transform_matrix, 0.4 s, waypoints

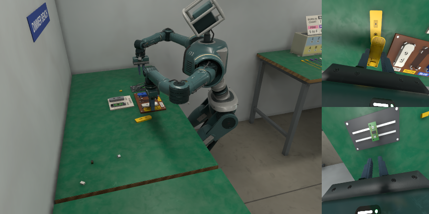R 451 -228 891, 0 -1 -100, 96 28 0, 17. L 348 233 870, 0 1 -100, 28 -96 -1, 33. Base. Camera 248 1426 1560, 4 -86 -50, -100 -3 -2
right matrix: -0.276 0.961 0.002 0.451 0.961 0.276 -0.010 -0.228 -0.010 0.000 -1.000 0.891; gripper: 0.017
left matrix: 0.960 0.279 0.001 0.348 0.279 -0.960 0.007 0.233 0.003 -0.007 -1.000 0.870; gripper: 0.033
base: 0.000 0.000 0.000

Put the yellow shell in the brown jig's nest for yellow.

right matrix: -0.276 0.961 0.002 0.451 0.961 0.276 -0.009 -0.228 -0.009 0.000 -1.000 0.891
left matrix: 0.959 0.283 0.006 0.387 0.283 -0.959 0.000 0.101 0.006 0.002 -1.000 0.868; gripper: 0.025
